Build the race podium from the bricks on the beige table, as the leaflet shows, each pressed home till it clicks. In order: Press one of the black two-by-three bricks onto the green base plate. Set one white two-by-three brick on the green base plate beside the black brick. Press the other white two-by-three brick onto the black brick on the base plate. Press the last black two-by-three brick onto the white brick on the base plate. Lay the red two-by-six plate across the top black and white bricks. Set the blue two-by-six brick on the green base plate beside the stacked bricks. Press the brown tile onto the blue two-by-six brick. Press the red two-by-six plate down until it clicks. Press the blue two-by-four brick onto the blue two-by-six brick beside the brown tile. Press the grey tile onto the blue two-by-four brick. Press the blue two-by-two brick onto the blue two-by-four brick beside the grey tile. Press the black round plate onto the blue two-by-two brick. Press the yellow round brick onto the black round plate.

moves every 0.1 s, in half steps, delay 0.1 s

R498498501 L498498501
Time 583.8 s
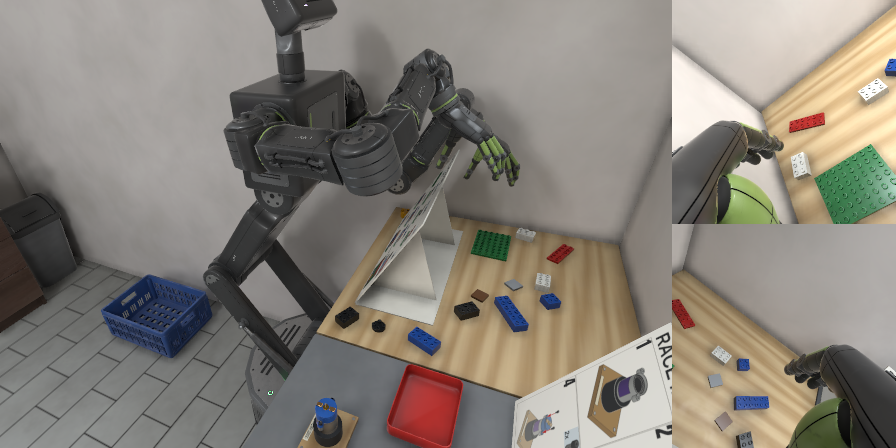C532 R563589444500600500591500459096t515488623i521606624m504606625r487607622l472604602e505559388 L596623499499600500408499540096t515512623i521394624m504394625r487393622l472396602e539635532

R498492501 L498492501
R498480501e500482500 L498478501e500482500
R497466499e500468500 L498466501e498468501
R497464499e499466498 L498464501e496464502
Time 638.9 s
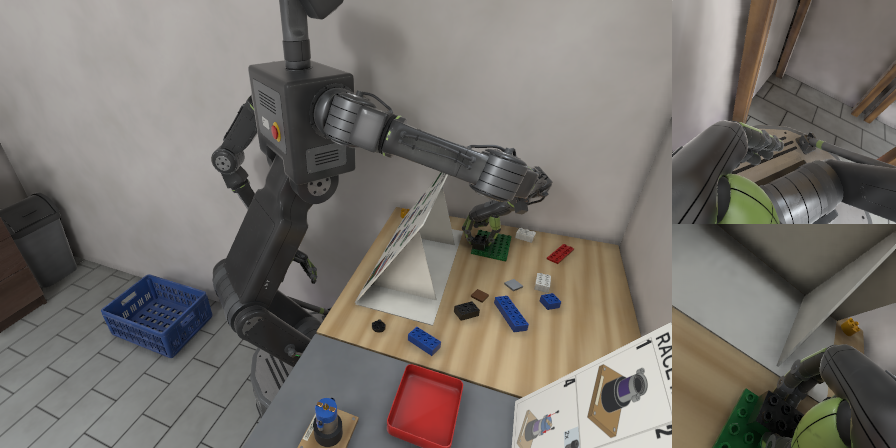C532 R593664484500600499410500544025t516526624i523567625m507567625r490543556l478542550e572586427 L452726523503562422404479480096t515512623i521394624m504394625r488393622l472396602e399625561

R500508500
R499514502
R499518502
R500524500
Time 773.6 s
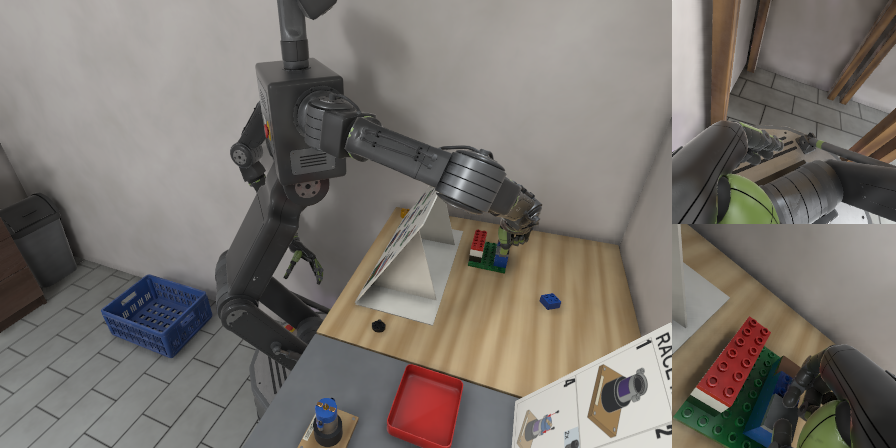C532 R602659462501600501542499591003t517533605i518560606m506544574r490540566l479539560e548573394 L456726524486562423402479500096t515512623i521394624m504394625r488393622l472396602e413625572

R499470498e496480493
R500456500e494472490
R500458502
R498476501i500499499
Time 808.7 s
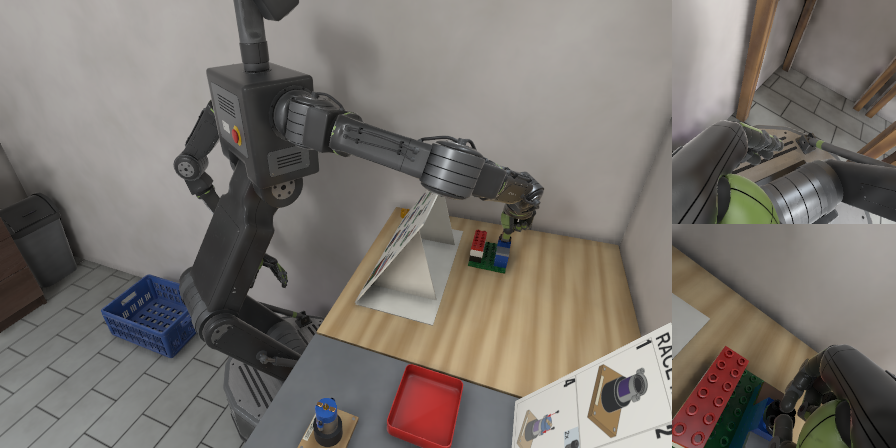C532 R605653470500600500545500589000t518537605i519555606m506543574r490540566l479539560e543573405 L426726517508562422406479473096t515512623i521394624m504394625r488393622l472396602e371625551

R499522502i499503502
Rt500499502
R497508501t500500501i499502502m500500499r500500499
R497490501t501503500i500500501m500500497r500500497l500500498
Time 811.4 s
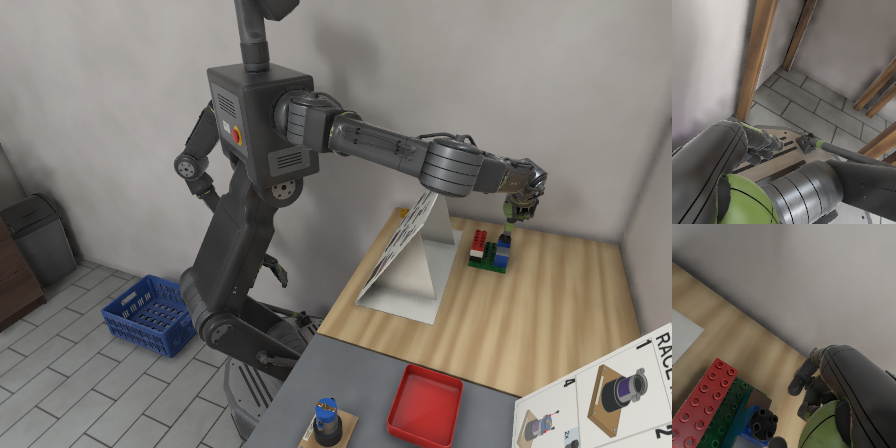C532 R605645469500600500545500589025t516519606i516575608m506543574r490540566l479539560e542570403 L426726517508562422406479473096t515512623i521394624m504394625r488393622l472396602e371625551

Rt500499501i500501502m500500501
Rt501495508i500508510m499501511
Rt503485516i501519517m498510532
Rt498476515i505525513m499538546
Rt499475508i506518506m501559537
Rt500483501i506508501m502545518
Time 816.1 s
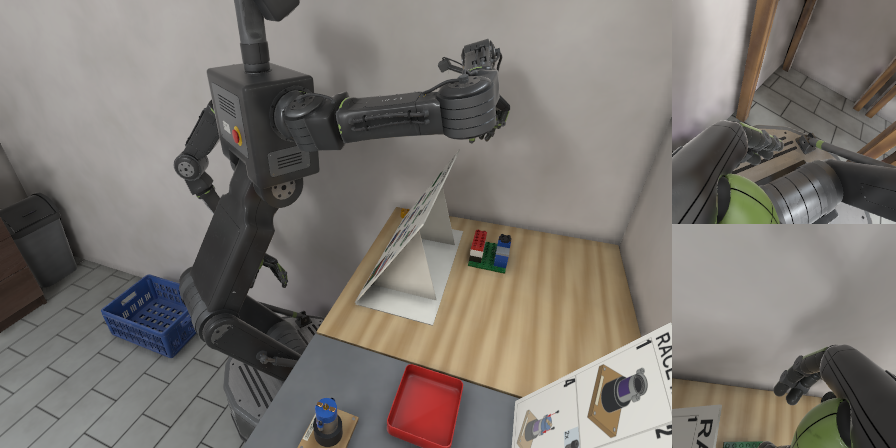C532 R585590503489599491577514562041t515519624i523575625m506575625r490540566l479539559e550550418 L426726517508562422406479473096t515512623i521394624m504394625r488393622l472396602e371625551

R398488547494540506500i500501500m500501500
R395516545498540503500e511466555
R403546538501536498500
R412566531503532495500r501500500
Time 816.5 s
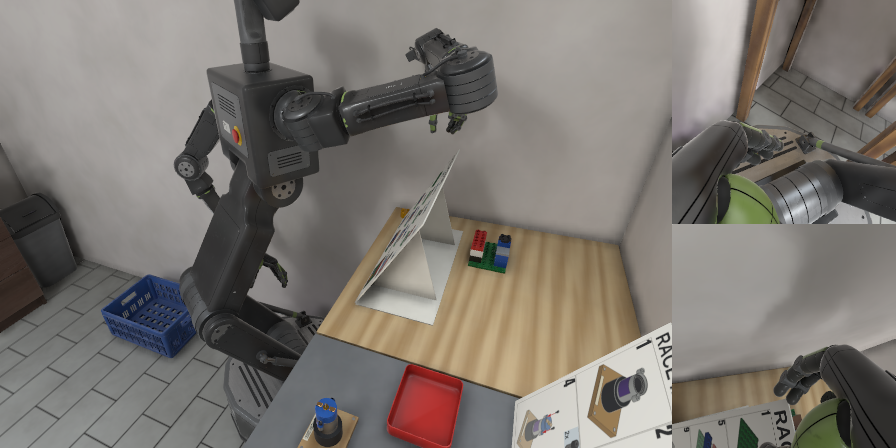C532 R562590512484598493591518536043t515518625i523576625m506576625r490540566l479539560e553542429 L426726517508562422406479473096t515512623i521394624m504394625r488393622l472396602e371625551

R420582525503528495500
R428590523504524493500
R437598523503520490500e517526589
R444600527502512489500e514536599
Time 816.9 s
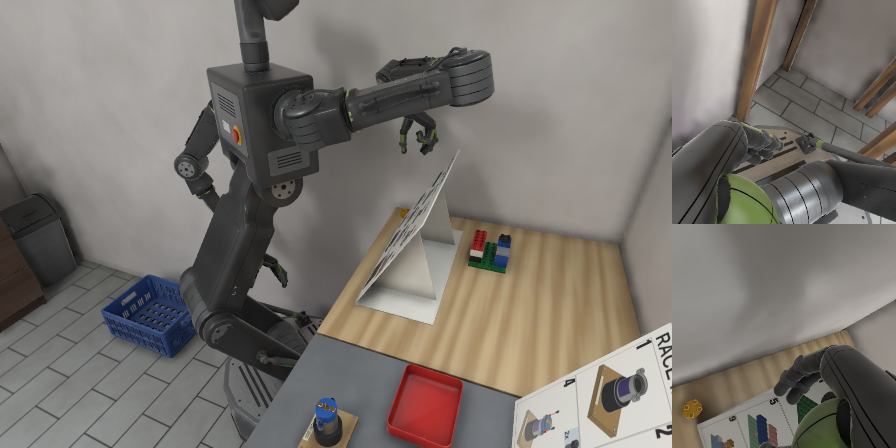C532 R546608518489599497598512518043t515518625i523576625m506576625r491540566l479539560e556543443 L426726517508562422406479473096t515512623i521394624m504394625r488393622l472396602e371625551

R456604532499504490500e510550601
R469606537501496491500e504560591
R488604540499486490500e499562572
R500600539498476492500e495558555
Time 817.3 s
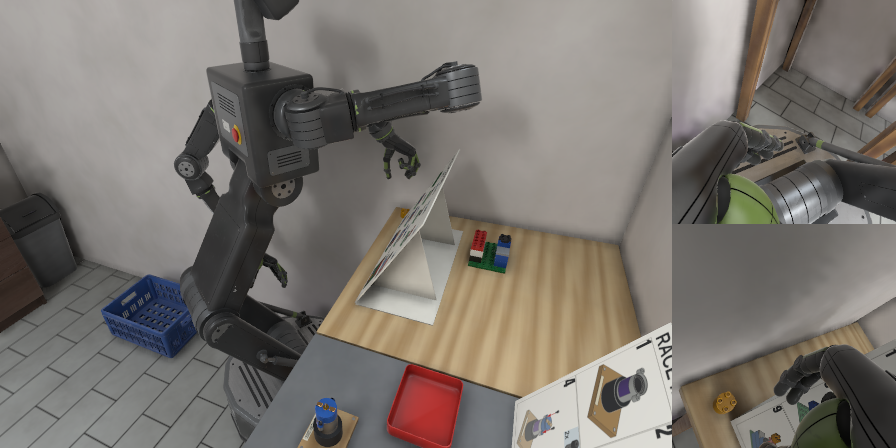C532 R538631525497600497598504517043t515518625i523576625m506576625r491540566l479539560e559553464 L426727517508562422406479473096t515512623i521394624m504394625r488393622l472396602e371625551

R508576533499476495500
R514552524499480495500
R510524511499488497500
hold
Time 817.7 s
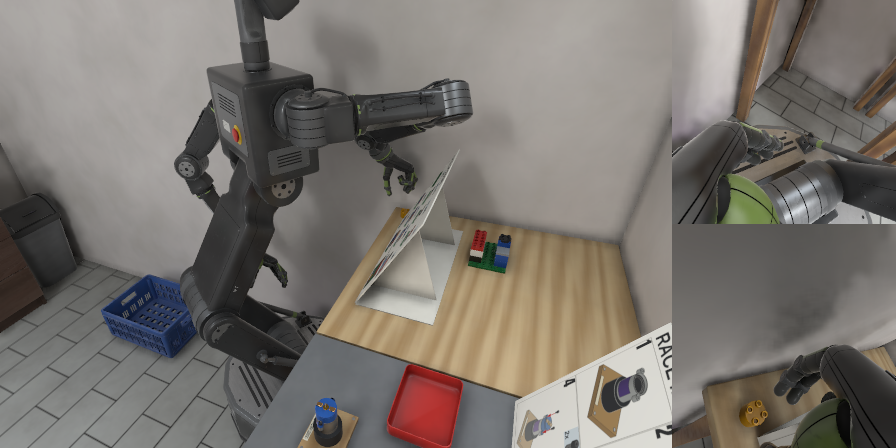C532 R541646532502600495595500532043t515518625i523576625m506576625r491540566l479539560e558563473 L426727517508562422406479473096t515512623i521394624m504394625r488393622l472396602e371625551

hold
R501498498
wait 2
R501500498
R502500497
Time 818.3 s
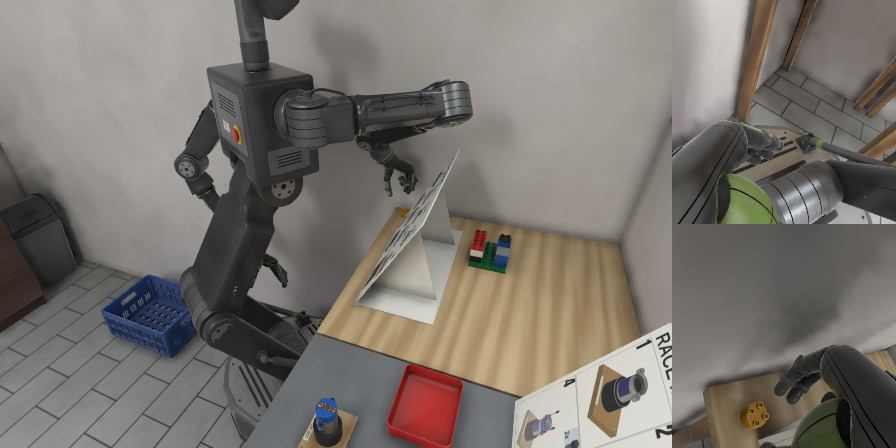C532 R541646532502600495594500533043t515518625i523576625m506576625r491540566l479539560e558563472 L426726517508562422406479473096t515512623i521394624m504394625r488393622l472396602e372625551

hold
hold
hold
R509512501497500498500
R518528501494498499500
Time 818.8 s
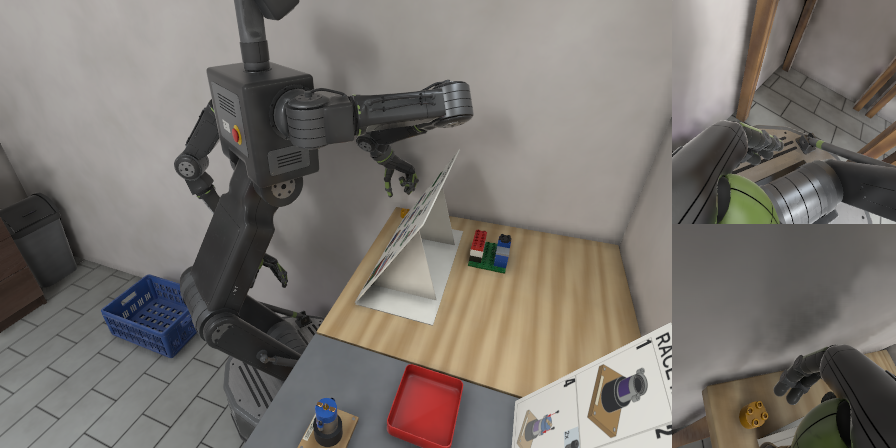C532 R541647532502600495594500533043t515518625i523576625m506576625r491540566l479539560e558564472 L426726517508562422406479473096t515512623i521394624m504394625r488393622l472396602e372625551

R524546503490496497500
R528556503489494496500e494528518
R520556502492496498500e493526519
R509546501
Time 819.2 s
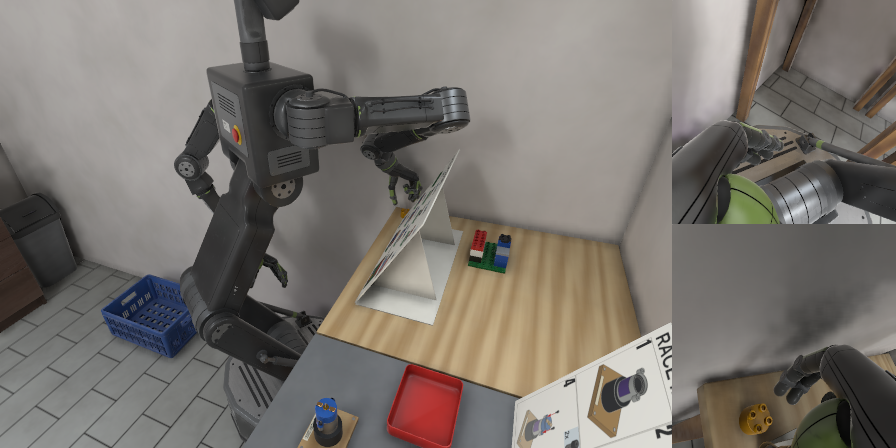C532 R546656532504599488594500535043t515518625i523576625m506576625r491540566l479539560e557568475 L426726517508562422406479473096t515512623i521394624m504394625r488393622l472396602e371625551

R501536498
R499528497
R500516500
hold
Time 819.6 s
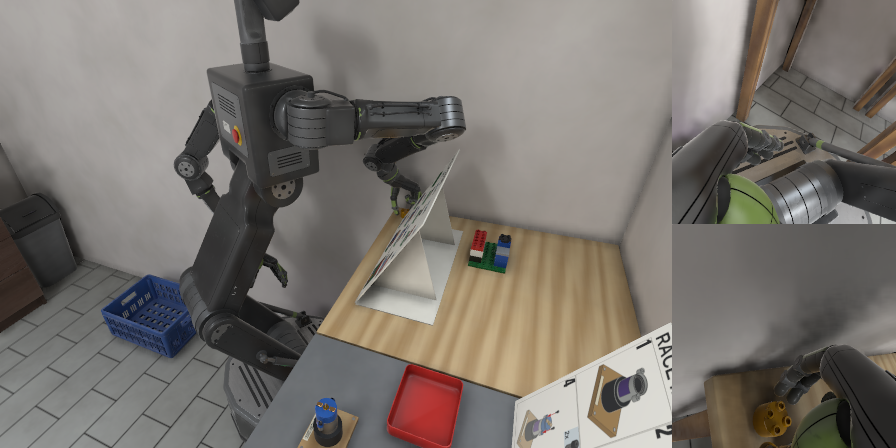C532 R547664532504599487593500536043t515518625i523576625m506576625r491540566l479539560e556574476 L426726517508562422406479473096t515512623i521394624m504394625r488393622l472396602e371625551

hold
hold
Rt500506500i500495500m500495500
hold
Ri500495500
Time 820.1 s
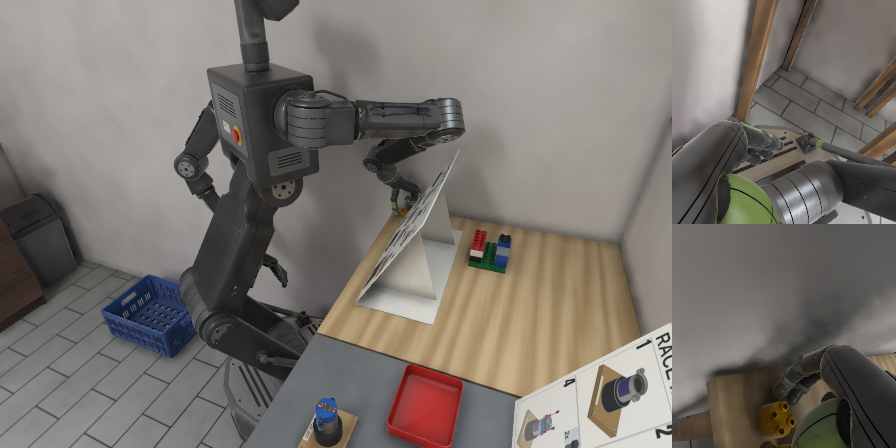C532 R547665532505599487593500536038t515520625i523573625m506574625r491540566l479539560e556574477 L426726517508562422406479473096t515512623i521394624m504394625r488393622l472396602e371625551

Rt500505500i500495500m500496500
Rt500505500i500495500m500496500
Rt500505500i500495500m500496500
Rt500500499i500499500m500496500
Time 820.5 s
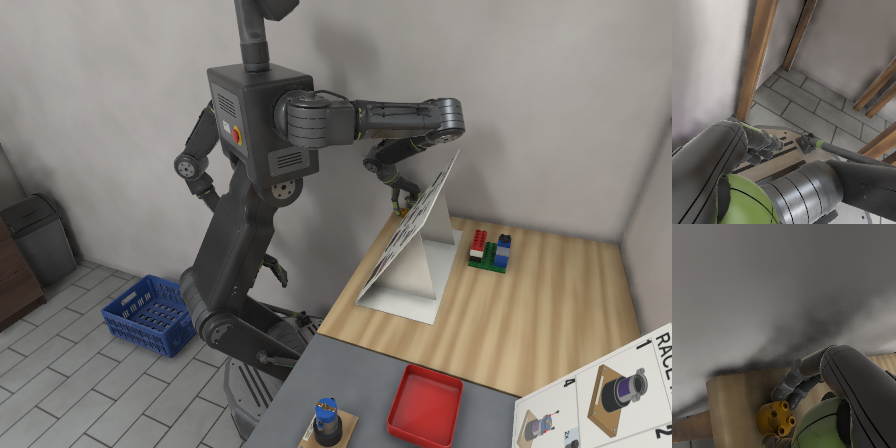C532 R547665532505599487593500536028t515525625i523568626m506569625r491540566l479539560e556574477 L426726517508562422406479473096t515512623i521394624m504394625r488393622l472396602e371625551

Rt501506498i500497499m500498499
Rt502519494i499491497m500493497r499500498l500500498
Rt503530490i498486496m500489495r499500497l500500497
R499486497
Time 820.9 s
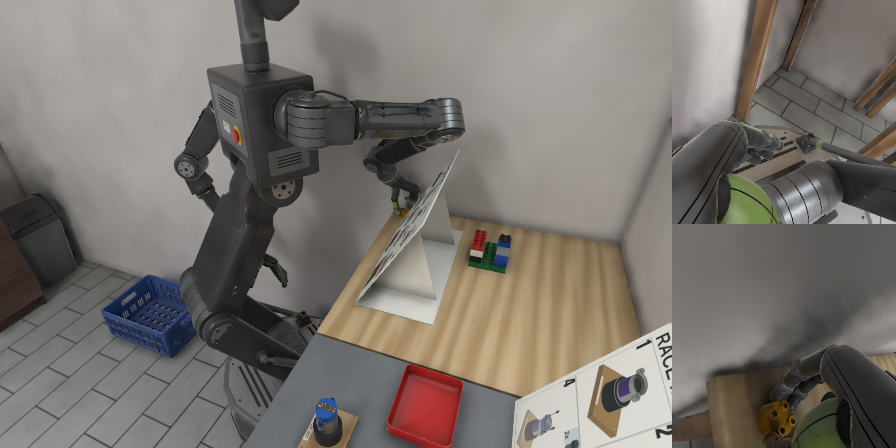C532 R547665532505599487593500536025t515527624i524567625m506567625r490540565l479539559e556574477 L426726517508562422406479473096t515512623i521394624m504394625r488393622l472396602e371625551

R499464497i498486496m500488496r500500497l501500497
R498436492502492501500t503527490i498485495m500487495r500500497e510450478
R493412480507476504500t503528490l501500498e515426446
R491400464509462508500t503529489i498484495r500500497l500500498e518414406
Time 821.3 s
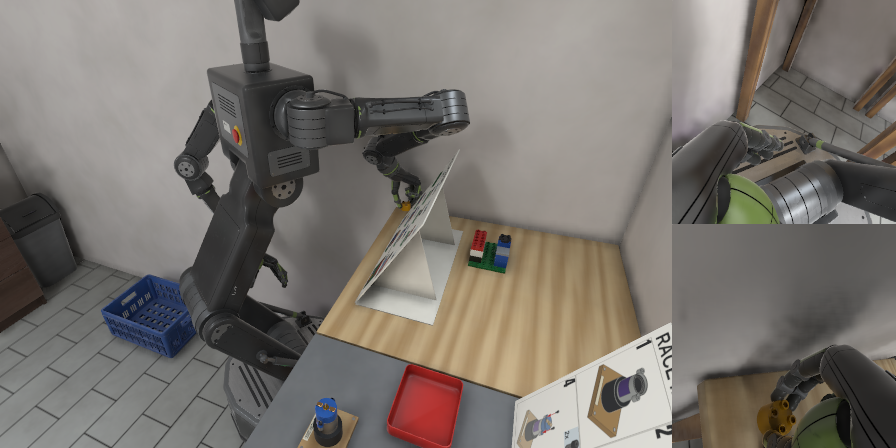C532 R546655531505599489592500540024t515528624i524567625m506567625r490540561l479539555e557569474 L426727517508562422406479473096t515512623i521394624m504394625r488393622l472396602e371625551

R492396454512454512500t504531488m499486494l500500498e511430363
R504394449510454511500r500501497l500500498e498442343
R520388454507462509500l500501498
R534390462503472506500
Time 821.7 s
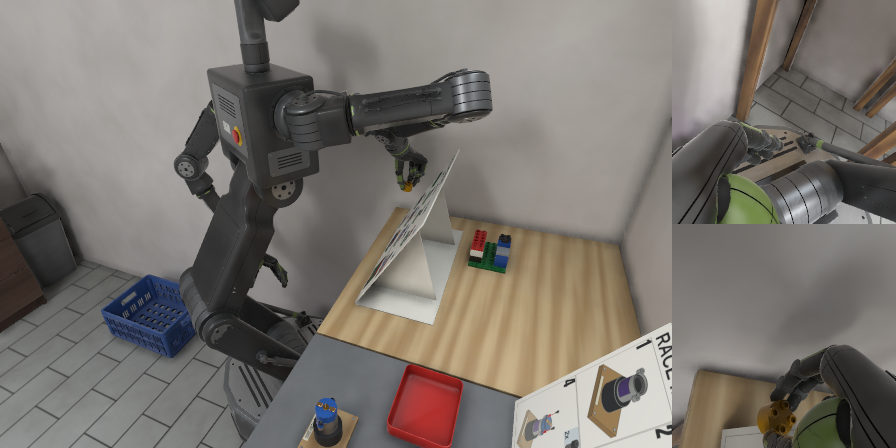C532 R546633522500600497574502567023t515528624i524566625m506567625r490540558l479539553e559553448 L426726517508562422406479473096t515512623i521394624m504394625r488393622l472396602e371625551

R540394468500478504500i497484495r500501498
R546392469498480503500
R550394471496484502500r500501499l500501499
R555398470496484502500e464472439
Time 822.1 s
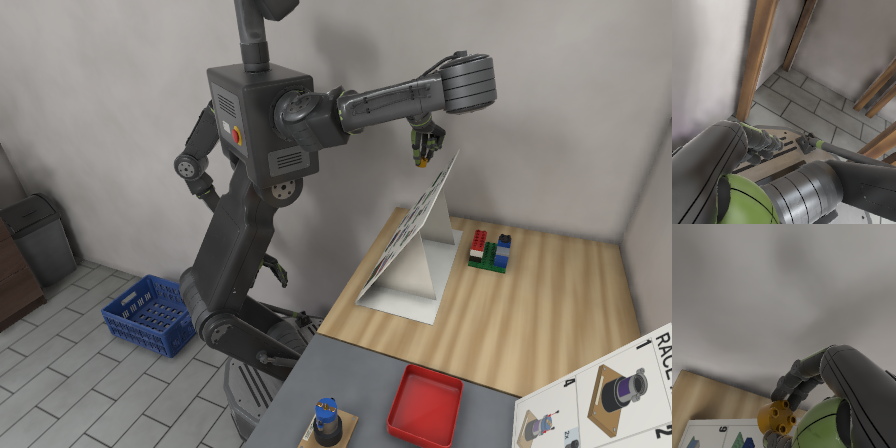C532 R555610514498600497562504578023t515528624i523567625m505567625r490541557l478540552e551542425 L426726517508562422406479473096t515512623i521394624m504394625r488393622l472396602e371625551

R560402466497484501500
R568412459497482501500t504530488r499501499l500501500
R578426451499482502500
R587452442500480500500
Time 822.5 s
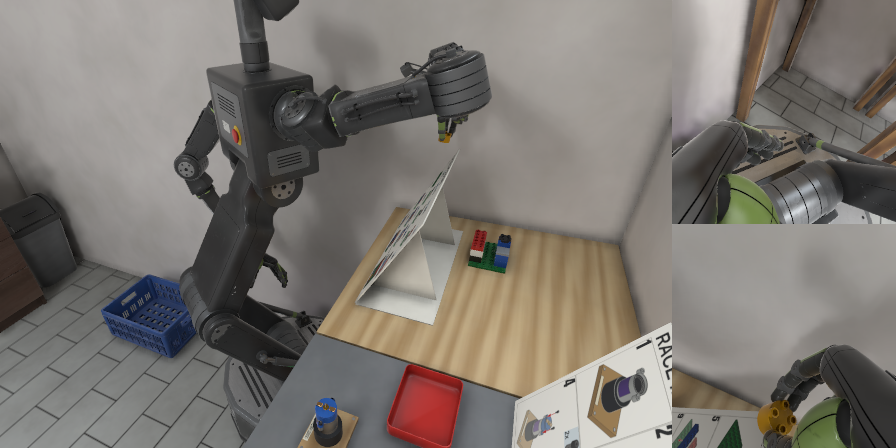C532 R568589506497600496552505585023t515528624i523567625m505567625r490542556l478542551e545539413 L426726517508562422406479473096t515512623i521394624m504394625r488393622l472396602e371625551

R593482437502478497500
R590514435502478497500e492532474
R584540433502476497500e495532481
R572564438503472495500e499538486
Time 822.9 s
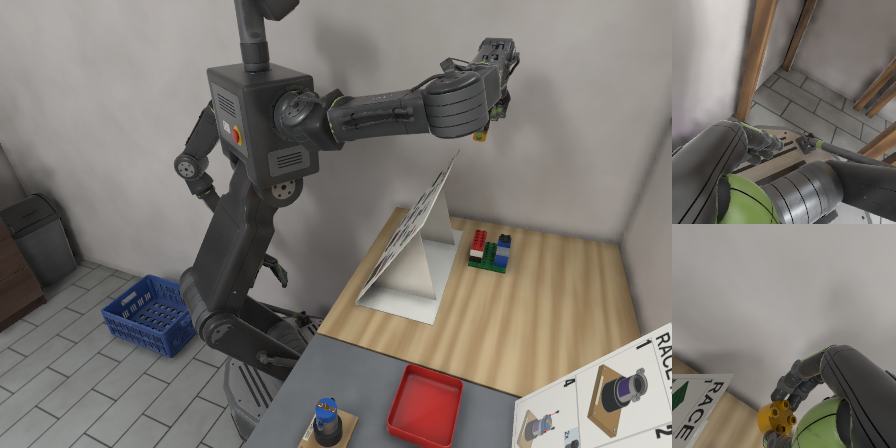C532 R587588492499600498538502592023t515529624i523567625m505567625r489543556l478542551e542545407 L426726517508562422406479473096t515512623i521394624m504394625r488393622l472396602e371625551

R557582443502468492500e500538488
R544594449499466490500
R532602454500466488500
R521606457500466488500
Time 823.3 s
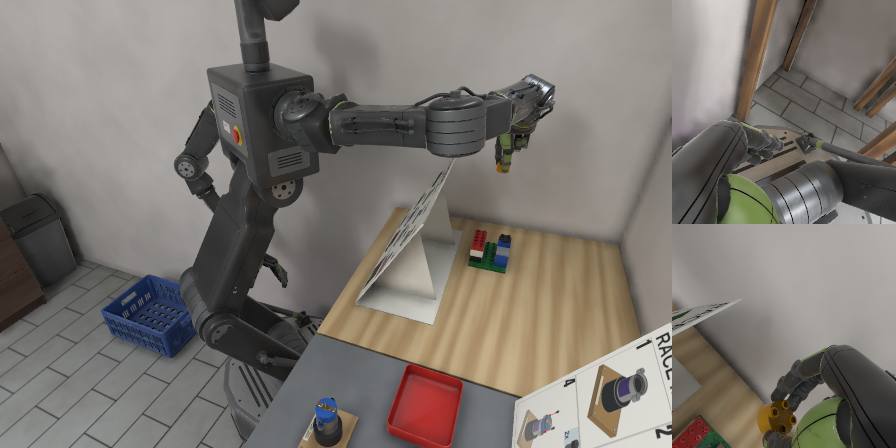C532 R599606480505600499516500599023t515529624i523567625m505567625r489543556l478542551e542553405 L426726517508562422406479473096t515512623i521394624m504394625r488393622l472396602e371625551

R515608458500464488500
R512608463502468489500e512528512
R511610469501472491500
R508596479500480493500
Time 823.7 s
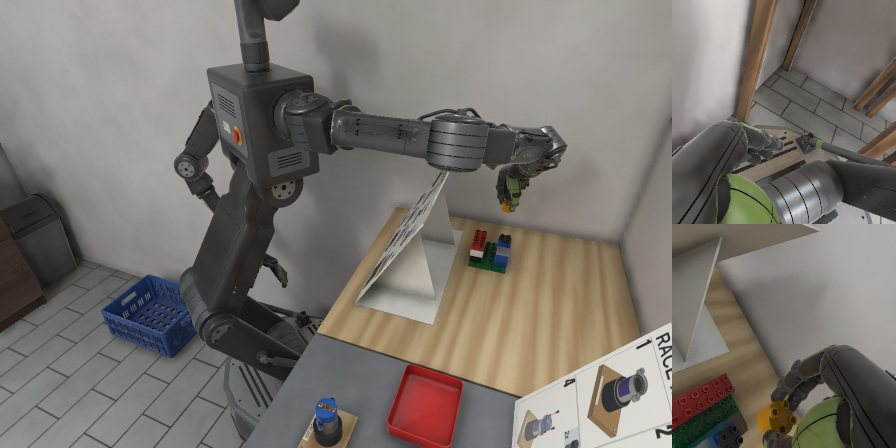C532 R603630471512599502492499600023t515529624i523567625m505567625r489543556l478542551e544560405 L426726517508562422406479473096t515512623i521394624m504394625r488393622l472396602e371625551

R503572490500488496500
R501542498
R499516502
hold
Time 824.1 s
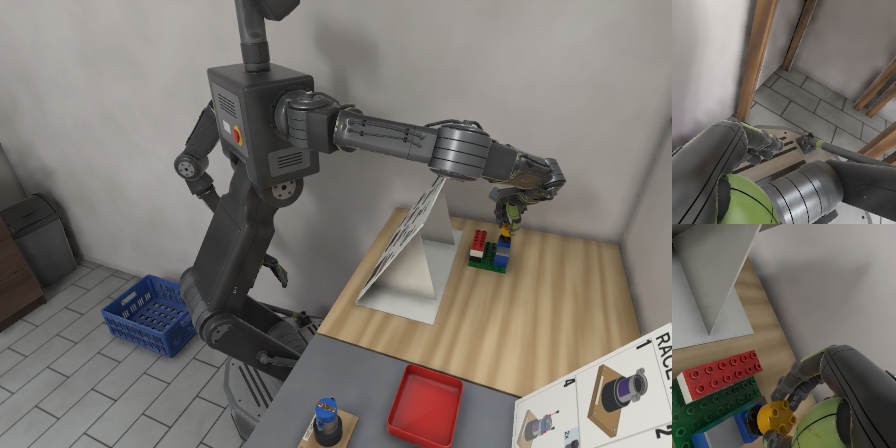C532 R604644469515599503484499599023t515529624i523567625m505567625r489543556l478542551e546566409 L426726517508562422406479473096t515512623i521394624m504394625r488393622l472396602e371625551

hold
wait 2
R498496503
Rt503530488i498483494
hold
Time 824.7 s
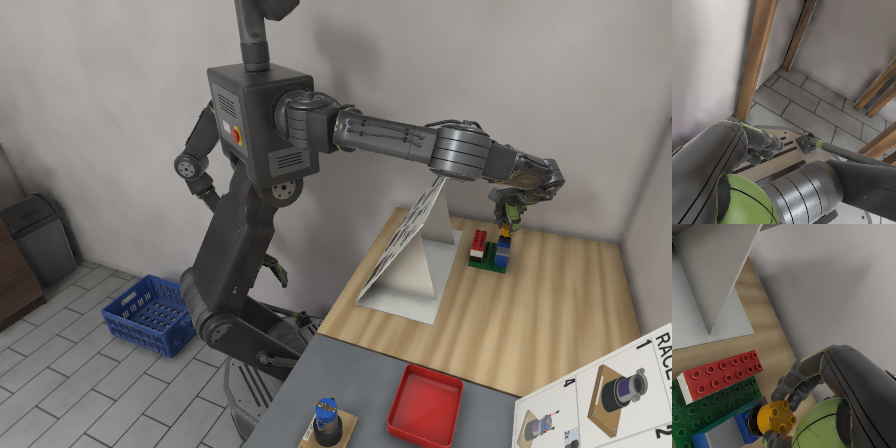C532 R604643469515599503485499599023t515529624i523567625m505567625r489543556l478542551e546566409 L426726517508562422406479473096t515512623i521394624m504394625r488393622l472396602e371625551

hold
R499506502502500504500
R499512502503502506500
R500508500
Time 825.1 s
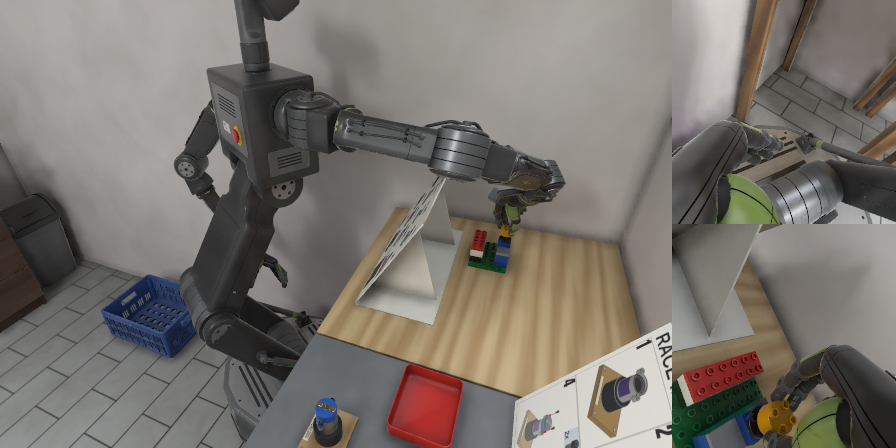C532 R604645469513599504485498599023t514528624i524566625m505567625r489543556l478542551e547567409 L426726517508562422406479473096t515512623i521394624m504394625r488393622l472396602e371625551

R499502502502500501500
hold
hold
R499502502
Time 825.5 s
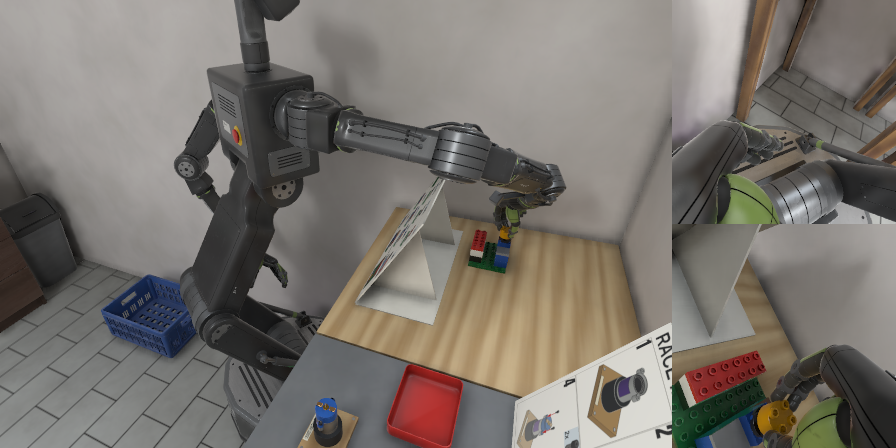C532 R604645469512599505485496599023t514528624i524566625m505567625r489543556l478542551e547568410 L426726517508562422406479473096t515512623i521394624m504394625r488393622l472396602e371625551

R499506502
R499504502
hold
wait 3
R497502501
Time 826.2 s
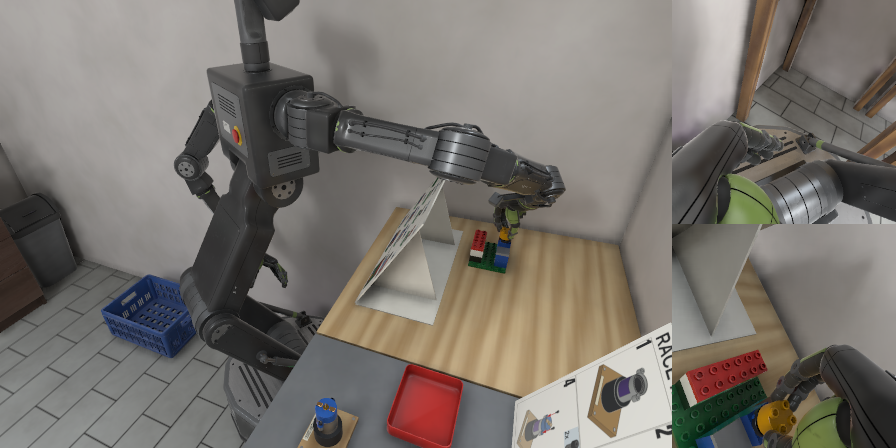C532 R604646469512599505486496599023t514528624i524566625m505567625r489543556l478542551e547568410 L426726517508562422406479473096t515512623i521394624m504394625r488393622l472396602e371625551

hold
hold
R499510502
R499518502
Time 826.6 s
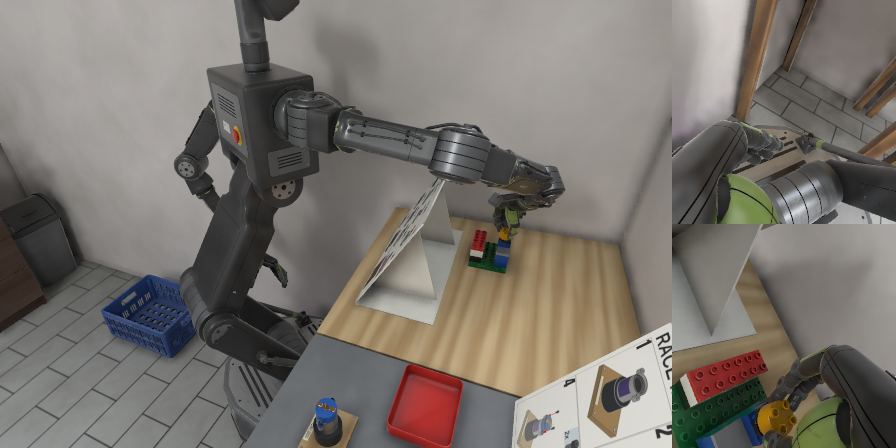C532 R604646469512599506486496599023t514528624i524566625m505567624r489543556l478542551e547568410 L426726517508562422406479473096t515512623i521394624m504394625r488393622l472396602e371625551

R497524501
R497526501
R497526501
R497522501t505531488i498485496
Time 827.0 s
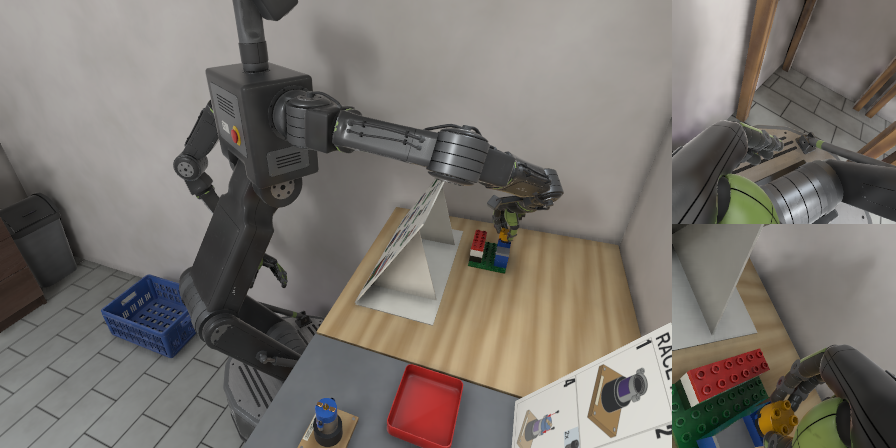C532 R604648469513599506486496599023t514528624i524565625m505566624r489543556l478542551e547569410 L426727517509562422406479473096t515512623i521394624m504394625r488393622l472396602e371625551

R498510499
R498498499
R498498499
R499498502
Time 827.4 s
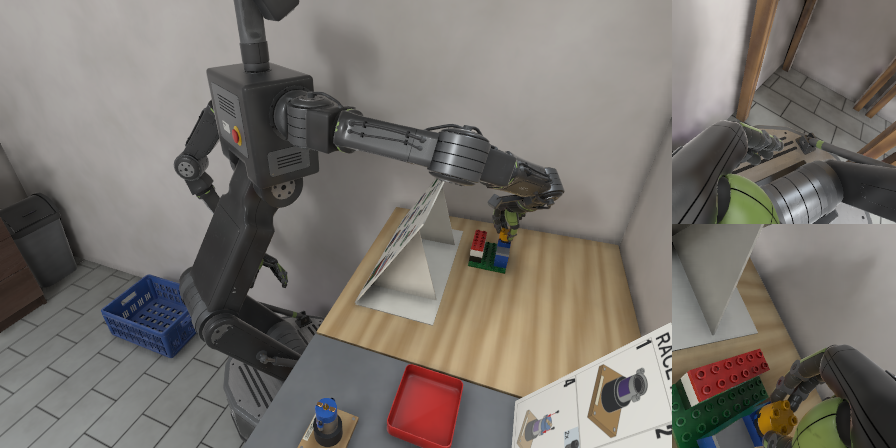C532 R604648469512599505485496599023t514528624i524566625m505567624r489543556l478542551e547569410 L426726517508562422406479473096t515512623i521394624m504394625r488393622l472396602e371625551

R499498502
hold
Rt502524492i498488496m500490496
Rt501508498i499496499m500496499
Rt500499500i500501500m500501500
Rt500497500i500503500m500503500
Rt500496500i500505500m500505500
Rt500485500i500514500m500515501r500500503l501498503
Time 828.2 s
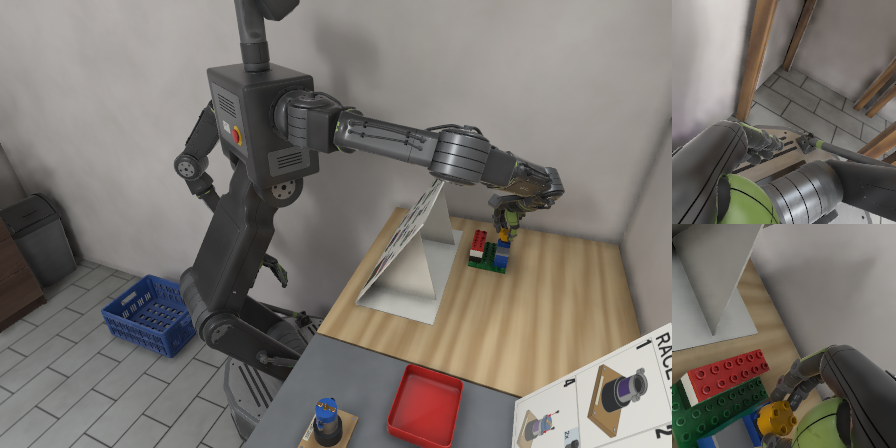C532 R604647469512599506485496599028t515526624i524568625m505569624r489543556l478542551e547569410 L426726517508562422406479473096t515512623i521394624m504394625r488393622l472396602e371625551

R499498502t500487500i500512500m501513501r500499504l500499503
Rt500491500i500508500m501506501r501498507l500499504
Rt501498500i500501500m501500500r500500504
Rr500501504l501498504
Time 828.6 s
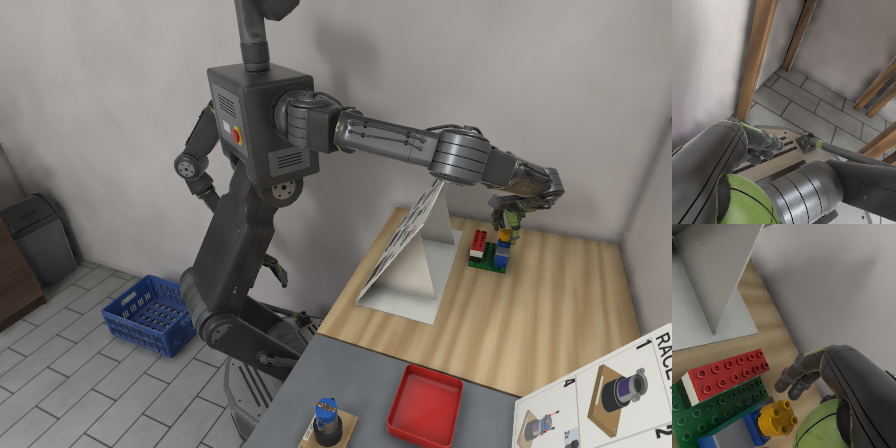C532 R604648469512599505485496599053t514513624i524581625m506582625r490541560l478541554e547569410 L426726517508562422406479473096t515512623i521394624m504394625r488393622l472396602e371625551

R499494502r500500502
R499478502r500500502l501499503
R501458503
R501436503497502501500r500499501
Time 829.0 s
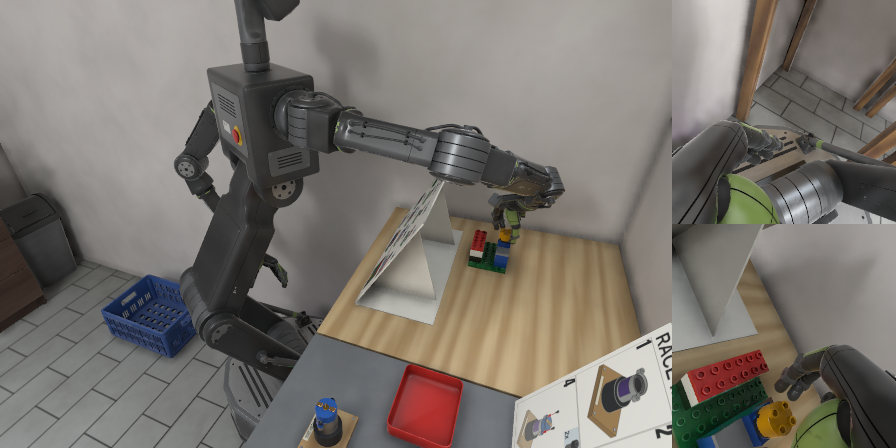C532 R604646469512599505485496599052t515513624i524580625m506580625r490541564l478539558e547568409 L426726517508562422406479473096t515512623i521394624m504394625r488393622l472396602e371625551

R499426502r500499501l500500501
R499434502496500500500
R499450502494500499500
R501474503
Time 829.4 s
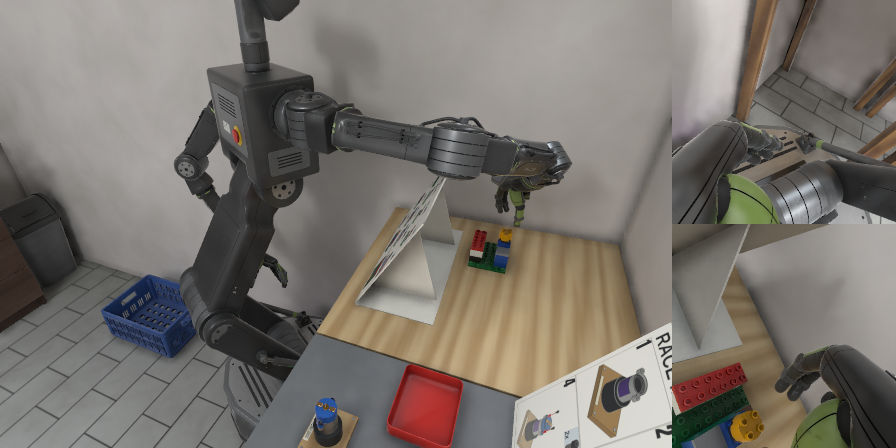C532 R604632469512599504486498599052t515513624i524580625m506580625r490541565l478539559e545564406 L426726517508562422406479473096t515512623i521394624m504394625r488393622l472396602e371625551

R501490503
hold
hold
hold
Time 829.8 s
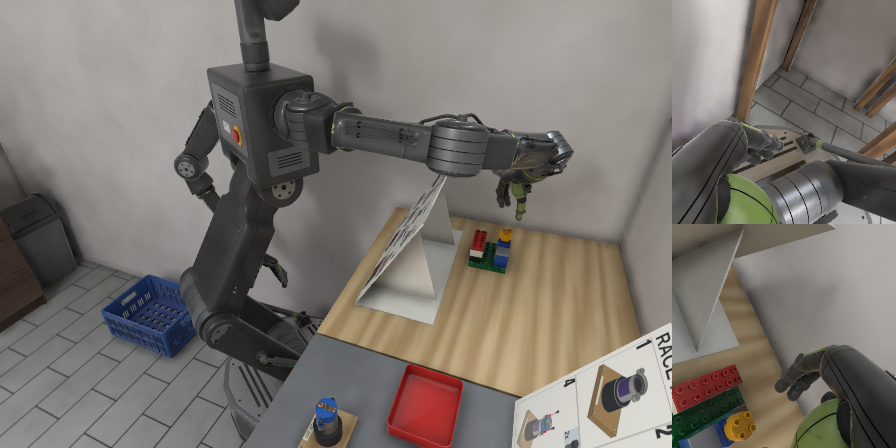C532 R604629469512599502486500599052t515513624i524580625m506580625r490541565l478539560e544563406 L426726517508562422406479473096t515512623i521394624m504394625r488393622l472396602e371625551

hold
hold
hold
hold
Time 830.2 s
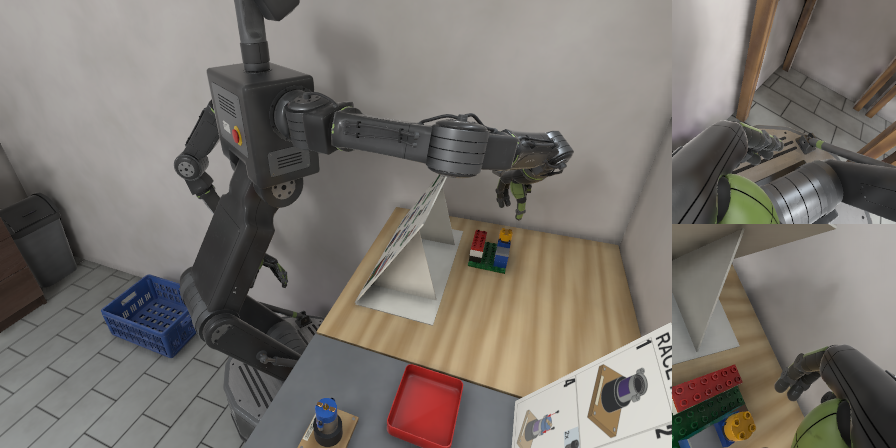C532 R604629469512599502486500599052t515513624i524580625m506580625r490541565l478539560e544563406 L426726517508562422406479473096t515512623i521394624m504394625r488393622l472396602e371625551

hold
hold
hold
hold
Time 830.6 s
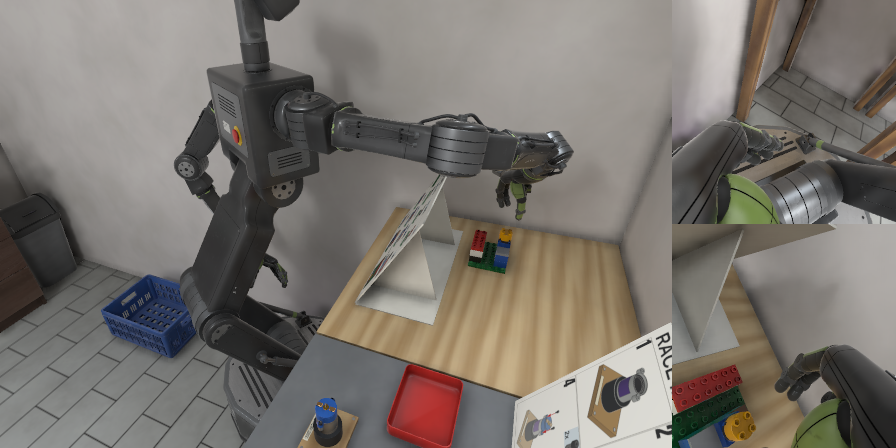C532 R604629469512599502486500599052t515513624i524580625m506580625r490541565l478539560e544563406 L426726517508562422406479473096t515512623i521394624m504394625r488393622l472396602e371625551

done
